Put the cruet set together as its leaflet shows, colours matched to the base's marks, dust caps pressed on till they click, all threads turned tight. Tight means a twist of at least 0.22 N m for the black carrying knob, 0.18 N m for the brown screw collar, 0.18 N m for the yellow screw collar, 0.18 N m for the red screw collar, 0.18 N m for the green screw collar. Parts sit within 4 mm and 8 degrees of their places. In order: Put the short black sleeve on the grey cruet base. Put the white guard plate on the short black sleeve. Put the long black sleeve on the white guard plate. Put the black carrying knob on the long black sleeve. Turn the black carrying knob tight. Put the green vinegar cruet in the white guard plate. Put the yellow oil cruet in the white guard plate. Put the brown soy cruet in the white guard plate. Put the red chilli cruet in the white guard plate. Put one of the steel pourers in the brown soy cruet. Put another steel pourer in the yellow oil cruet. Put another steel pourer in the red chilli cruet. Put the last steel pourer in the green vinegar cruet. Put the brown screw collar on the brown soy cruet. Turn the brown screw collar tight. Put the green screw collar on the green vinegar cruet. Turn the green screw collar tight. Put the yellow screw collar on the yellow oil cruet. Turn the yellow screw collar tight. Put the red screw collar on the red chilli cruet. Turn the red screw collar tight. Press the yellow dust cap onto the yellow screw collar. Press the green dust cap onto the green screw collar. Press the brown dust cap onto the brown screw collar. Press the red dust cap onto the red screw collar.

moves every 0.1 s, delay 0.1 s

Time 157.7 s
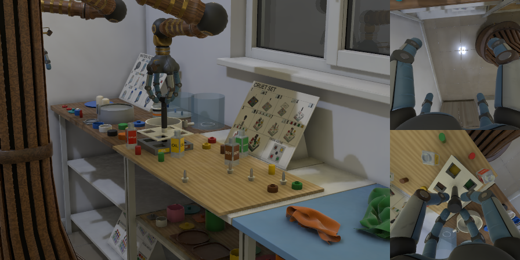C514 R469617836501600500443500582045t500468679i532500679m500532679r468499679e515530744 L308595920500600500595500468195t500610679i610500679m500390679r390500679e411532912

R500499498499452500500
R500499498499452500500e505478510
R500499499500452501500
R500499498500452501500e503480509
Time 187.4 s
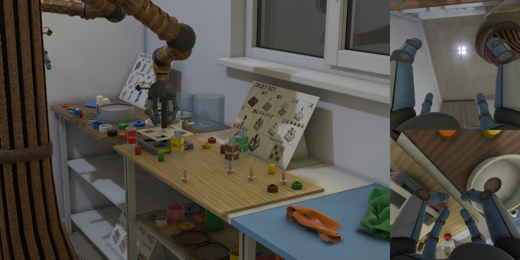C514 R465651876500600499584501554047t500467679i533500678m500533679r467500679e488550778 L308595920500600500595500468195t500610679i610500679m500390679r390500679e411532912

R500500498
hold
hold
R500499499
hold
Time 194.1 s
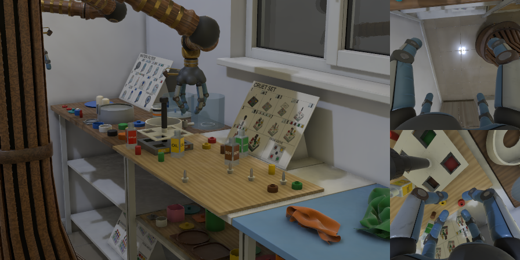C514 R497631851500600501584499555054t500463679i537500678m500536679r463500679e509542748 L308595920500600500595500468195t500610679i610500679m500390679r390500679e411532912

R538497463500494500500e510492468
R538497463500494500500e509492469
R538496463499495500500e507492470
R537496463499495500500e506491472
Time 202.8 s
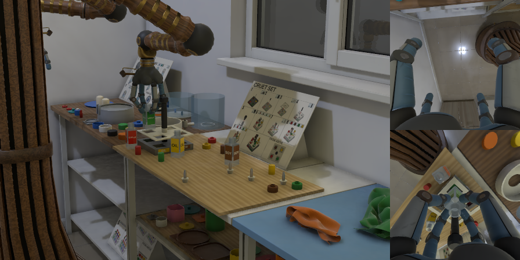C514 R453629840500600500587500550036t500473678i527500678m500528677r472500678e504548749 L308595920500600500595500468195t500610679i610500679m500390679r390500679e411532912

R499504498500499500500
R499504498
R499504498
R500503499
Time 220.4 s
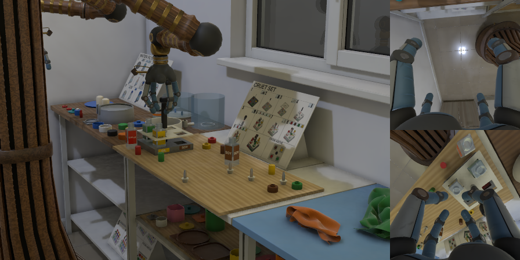C514 R469622817500600501584499555054t500464679i536500679m500537679r464500679e510546722 L308595920500600500595500468195t500610679i610500679m500390679r390500679e411532912

R533488478499496500500e510479475
R537494476499496500500e506483470
R541500475500496500500e504484467
R543504473500495500500e502484467
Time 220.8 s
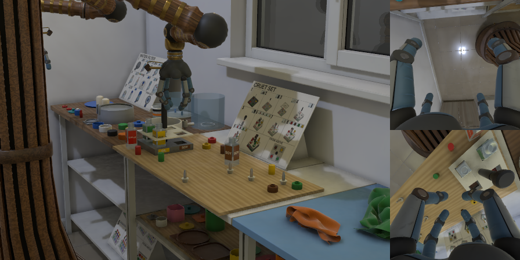C514 R482618809500600500581500559054t500464679i536500679m500537679r464500679e513537710 L308595920500600500595500468195t500610679i610500679m500390679r390500679e411532912

R544506473500495500500e500486469
R543508473500496500500e499487472
R542508472500496500500e499487475
R543507472500495500500
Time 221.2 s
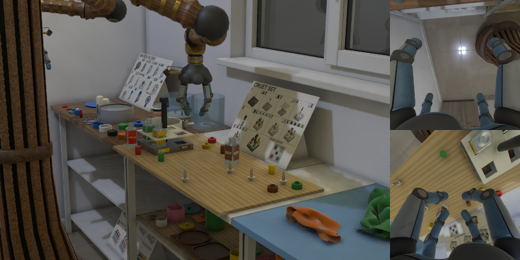C514 R504621796500600500576500565054t500464679i536500679m500537679r464500679e514531695 L308595920500600500595500468195t500610679i610500679m500390679r390500679e411532912

R543508473500495500500
R543510474500496499500
R543511474500496499500e498493487
R539512475500496500500e499493490
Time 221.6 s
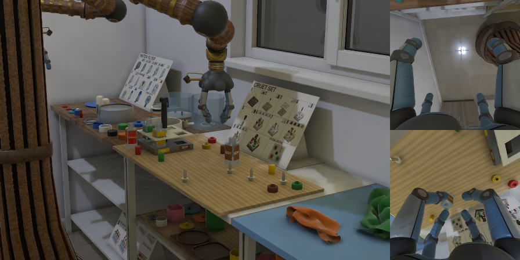C514 R521625786500600500571500570054t500464679i536500679m500537679r464500679e512527685 L308595920500600500595500468195t500610679i610500679m500390679r390500679e411532912

R532514479500496499500
R521516486500497499500
R509515493
R501510498
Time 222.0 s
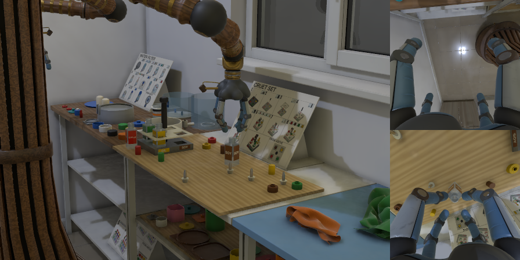C514 R536633777499600500567500574054t500464679i536500679m500537679r464500679e511526682 L308595920500600500595500468195t500610679i610500679m500390679r390500679e411532913

R499505500
hold
R499500500
hold
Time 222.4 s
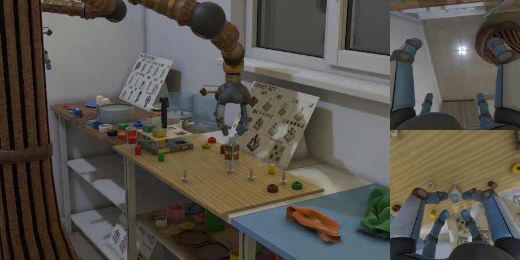C514 R536635777500600500567500574054t500464679i536500679m500537679r464500679e510528682 L308595920500600500595500468195t500610679i610500679m500390679r390500679e411532913

hold
hold
R499505499
R499512499
R499521499
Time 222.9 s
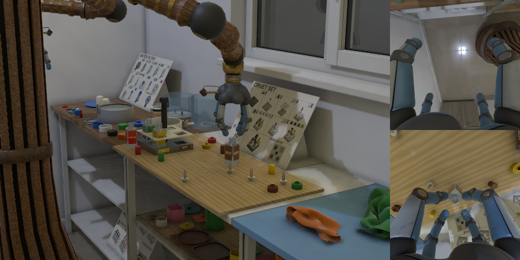C514 R536636777500600500567500574054t500464679i536500679m500537679r464500679e510528682 L308595920500600500595500468195t500610679i610500679m500390679r390500679e411532912

R500525499e498512509
R499521499
R499513499
R499507499
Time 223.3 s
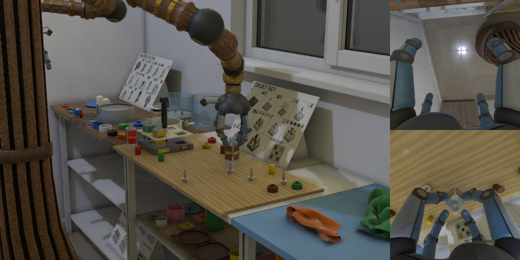C514 R536645777500600500567500574054t500464679i536500679m500537679r464500679e509533685 L308595920500600500595500468195t500610679i610500679m500390679r390500679e411532912

R499503500
hold
hold
hold
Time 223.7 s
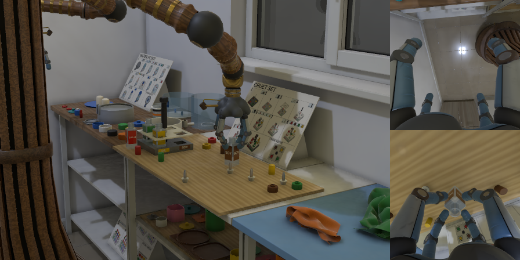C514 R536648777500600500567500574054t500464679i536500679m500537679r464500679e509535685 L308595920500600500595500468195t500610679i610500679m500390679r390500679e411532912

Rt500504500i495500500m500495500r504500500
Rm500491500
Rt500504500m500495500r504500500
Rt500504500i495500500m500495500r505500500
Rt500504500i495500500m500497500
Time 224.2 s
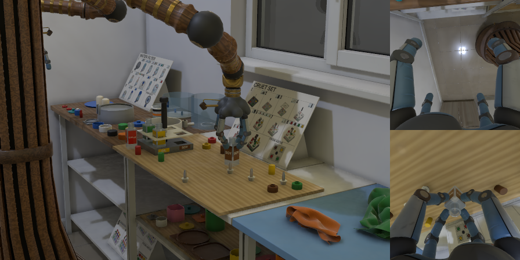C514 R536648777500600500567500574043t500468679i532500679m500531679r468500679e509535685 L308595920500600500595500468195t500610679i610500679m500390679r390500679e411532912

Rt500502500i499500500m500499500r502500500
Rt500504498i494500497m500493497r506500497
Rt500509495i486500492m500484492r515500492
Rt500515492i478500488m500476487r522500488
Rm500478488
Rm500479489r520500490
Ri480500490
R499495499500499500500
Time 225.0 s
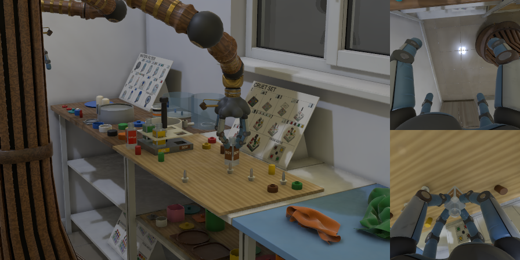C514 R536648777500600500567500574036t500472678i528500677m500527678r472500677e509535685 L308595920500600500595500468195t500610679i610500679m500390679r390500679e411532912

R498488500500498500500
R494482506500494500500
R486478514500488500500
R479476522500484500500e512485515
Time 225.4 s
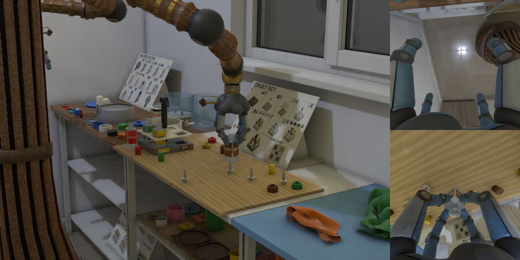C514 R535644778500600500563500577036t500472678i528500677m500527678r472500677e510532685 L308595920500600500595500468195t500610679i610500679m500390679r390500679e411532912

R475477526500482500500e513485520
R473480527500482500500e512488523
R473481528500482500500
R473481528500481500500
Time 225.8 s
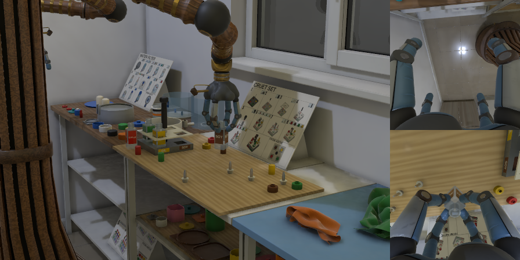C514 R525634789500600500541500591036t500472678i528500677m500527678r472500677e515526692 L308595920500600500595500468195t500610679i610500679m500390679r390500679e411532912

R473481528500481501500
R473482528500482501500e509490530
R473483528500482500500e509489532
R473483528500482500500e507491532
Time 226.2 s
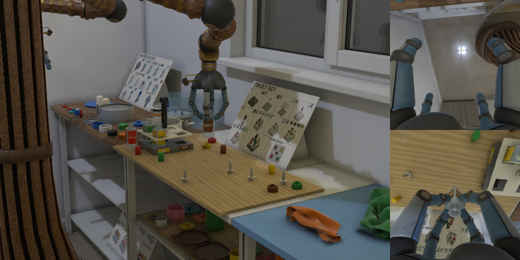C514 R513626802500600500513500599036t500472678i528500677m500527678r472500677e519522703 L308595920500600500595500468195t500610679i610500679m500390679r390500679e411532912

R472482528500482500500e506491533
R473482528500482500500e505491534
R472483528500481501500e503493535
R472484528500481501500e502492535
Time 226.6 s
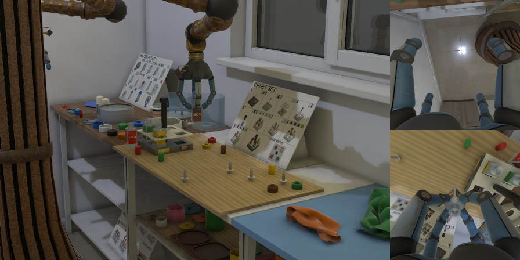C514 R501619815501600500485500599036t500472678i528500677m500527678r472500677e522517718 L308595920500600500595500468195t500610679i610500679m500390679r390500679e411532912

R472486528501482500500e500493537
R474490526501484500500e499494534
R479496521500486500500
R487509513500490500500
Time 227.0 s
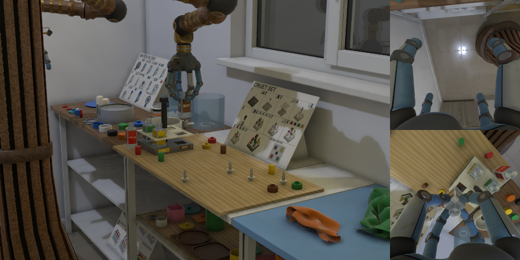C514 R489613828500600500458500591036t500472678i528500677m500527678r472500677e522514733 L308595920500600500595500468195t500610679i610500679m500390679r390500679e411532912

R494524504
R499531499
R500529497
R500521498501500500500
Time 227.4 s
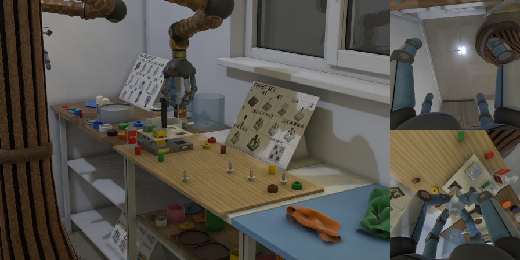C514 R486622832500600499450501587036t500472678i528500677m500527678r472500677e520519739 L308595920500600500595500468195t500610679i610500679m500390679r390500679e411532912

R499511499e498505503
R500503499
hold
hold
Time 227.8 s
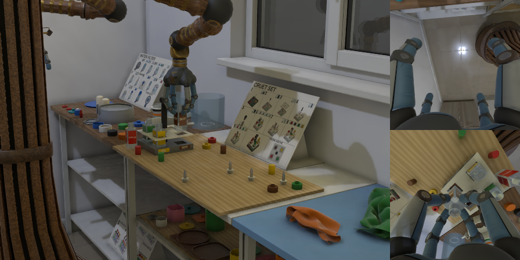C514 R486628832500600500450500587036t500472678i528500677m500527678r472500677e519522739 L308595920500600500595500468195t500610679i610500679m500390679r390500679e411532913

hold
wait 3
R499500499
R499503498
R499504497
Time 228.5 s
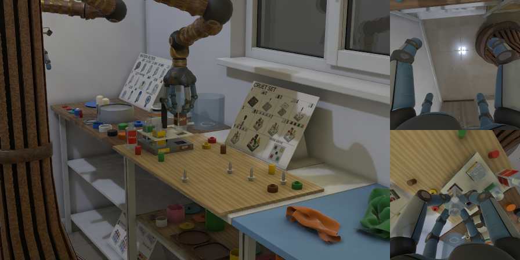C514 R486629832500600500450500587036t500472678i528500677m500527678r472500677e519523739 L308595920500600500595500468195t500610679i610500679m500390679r390500679e411532912

R499504497
R499504497
R499504498
R499504498
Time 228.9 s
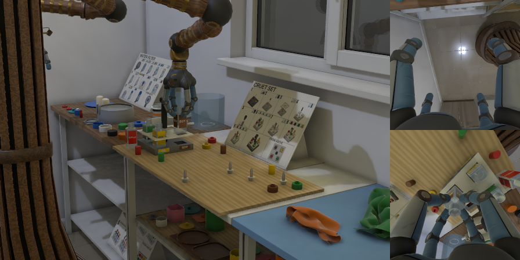C514 R486631831500600500450500587036t500472678i528500677m500527678r472500677e518524739 L308595920500600500595500468195t500610679i610500679m500390679r390500679e411532912

R499504498
R500504499
R500504499
R500504499
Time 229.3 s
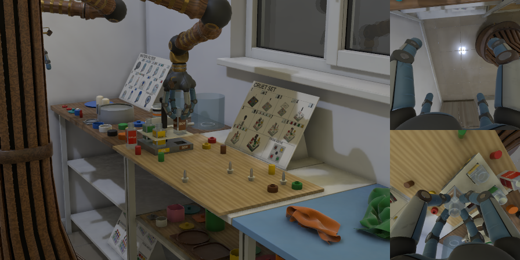C514 R486633831500600500450500587036t500472678i528500677m500527678r472500677e518525739 L308595920500600500595500468195t500610679i610500679m500390679r390500679e411532913

R500504498
R499504498
R499504499
R499504499
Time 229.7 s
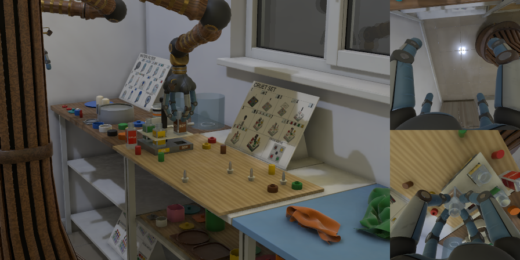C514 R486636831500600500450500587036t500472678i528500677m500527678r472500677e517527739 L308595920500600500595500468195t500610679i610500679m500390679r390500679e411532912

R499504498
R499504498
R500504499i481499491m501479489
R500504499
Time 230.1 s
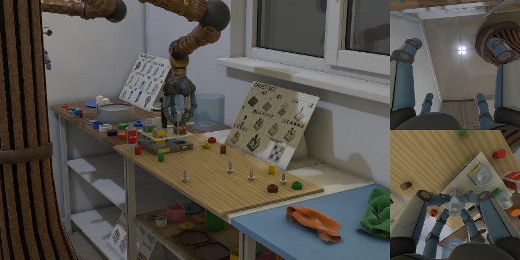C514 R486638831500600500450500587036t500472678i528500677m500527678r472500677e517528739 L308595920500600500595500468195t500610679i610500679m500390679r390500679e411532912

R500504498
R499504498
R499503499e499500504
R499503499
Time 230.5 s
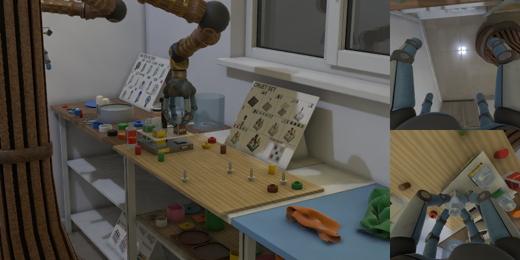C514 R486640831500600500450500587036t500472678i528500678m500527678r472500677e516530739 L308595920500600500595500468195t500610679i610500679m500390679r390500679e411532912

R500503499
R500503498
R500503498
R500503499
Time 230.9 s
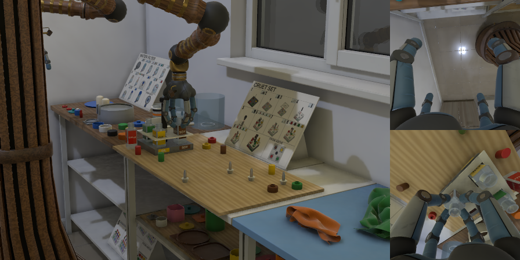C514 R486642831500600500450500587036t500472678i528500678m500527678r472500677e516530740 L308595920500600500595500468195t500610679i610500679m500390679r390500679e411532912

R500503499
R499503499
hold
hold
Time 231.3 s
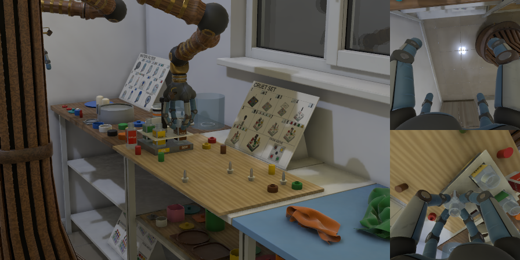C514 R486644831500600500450500587036t500472678i528500678m500527678r472500677e515531740 L308595920500600500595500468195t500610679i610500679m500390679r390500679e411532912

Ri480501490m499479489r519500491
hold
Rt500507497i490500496m500489495r510500496
Rt500499500i500499500m501500500r501500500
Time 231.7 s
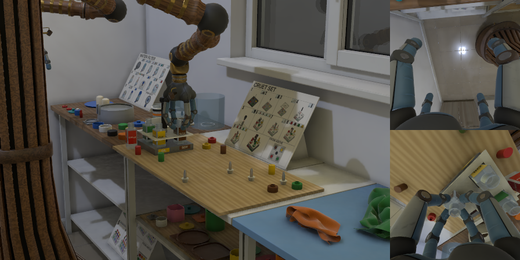C514 R486644831500600500450500587036t500472678i528500678m500527678r472500677e515531740 L308595920500600500595500468195t500610679i610500679m500390679r390500679e411532912

Ri501500500m501501500r499500500
Rt500499500i502500500m500501500
Rt500499499i502500499m500502499r498500499
Rt500498499i502500499m500502499r498500499
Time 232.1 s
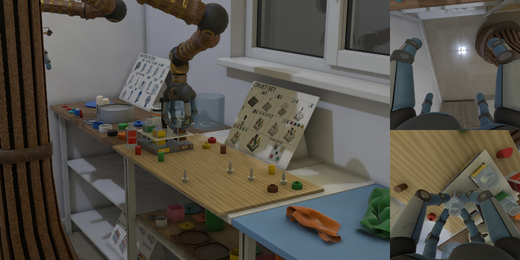C514 R486644831500600500450500587040t500470678i530500678m500530678r470500678e515531740 L308595920500600500595500468195t500610679i610500679m500390679r390500679e411532912

Rt500496500i504500500m500504500r496500500
Rt500497500i503500500m500503500r497500500
Rt500497501i504500501m500504501r497500501
Rm500503501r498500501
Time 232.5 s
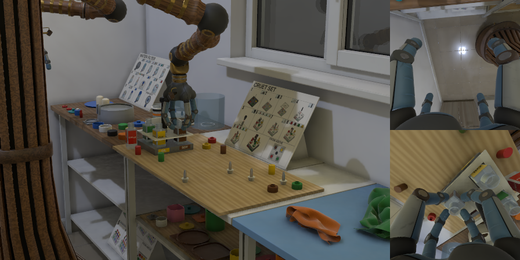C514 R486644831500600500450500587047t500466678i533500678m500533678r467500678e515531740 L308595920500600500595500468195t500610679i610500679m500390679r390500679e411532912

Rt500498501m500503501r498500501
Ri502500501r498500501
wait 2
R500495498r499500500
R500488498
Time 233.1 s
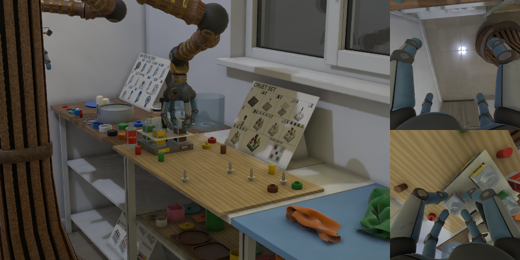C514 R486644831500600500450500587053t500464679i536500679m500536679r464500679e515531740 L308595920500600500595500468195t500610679i610500679m500390679r390500679e411532912

R500475499
R499461499e509477499
R499452499e510472499
R500448499e509472498
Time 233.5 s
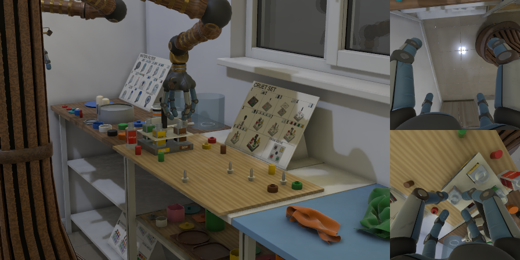C514 R486631831500600501450500587053t500464679i536500679m500536679r463500679e518525739 L308595920500600500595500468195t500610679i610500679m500390679r390500679e411532912

R499452498499498500500e508473499
R498460498499493500500e506476501
R494468499500488501500e504480503
R488474500500485501500
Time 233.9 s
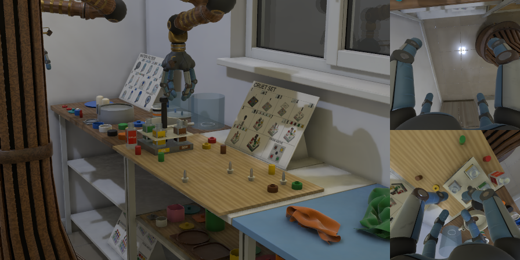C514 R485613831501600500446500584053t500464679i536500679m500536679r463500679e522513738 L308595920500600500595500468195t500610679i610500679m500390679r390500679e411532912

R480481500499483500500
R474489500499482500500
R470497500500482500500
R470501500500482500500
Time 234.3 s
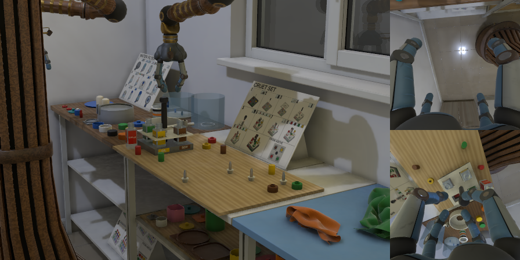C514 R477604831500600500427500568053t500464679i536500679m500536679r463500679e522507741 L308595920500600500595500468195t500610679i610500679m500390679r390500679e411532912

R471503500500482500500
R471504501500482500500e496498520
R470504500500482501500
R470504500500482501500
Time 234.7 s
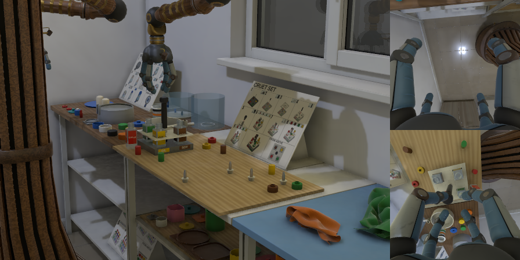C514 R463606832501600500409500542053t500464679i536500679m500536679r463500679e520507750 L308595920500600500595500468195t500610679i610500679m500390679r390500679e411532912

R470504500500482500500
R470503500500482500500
R470504500500482500500
R471506500500483500500
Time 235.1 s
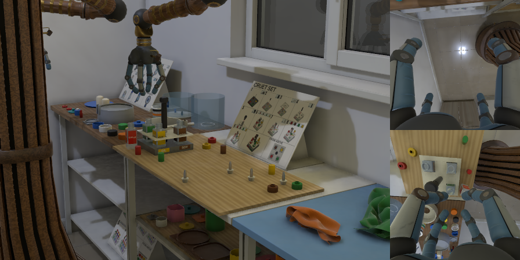C514 R449608833500600500401500515053t500464679i536500679m500536679r463500679e517508759 L308595920500600500595500468195t500610679i610500679m500390679r390500679e411532912

R472510500500483500500e490503523
R475514500500482501500e490504521
R480519500500482501500e491506517
R487524499501482500500
